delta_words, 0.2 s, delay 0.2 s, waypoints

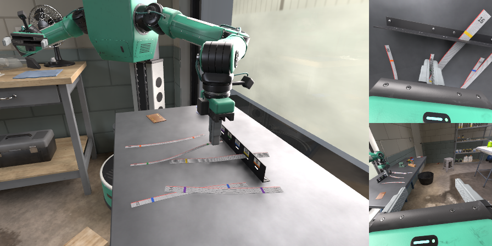R -613 63 895, 39 10 -92, -91 -9 -39, 110. L 78 278 517, 0 100 0, 25 0 -97, 6. Camera 1173, 0 41 91, 100 1 0

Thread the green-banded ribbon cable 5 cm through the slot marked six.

R right 0 L right 10 down 13 away 32 tipaway 0 close 3
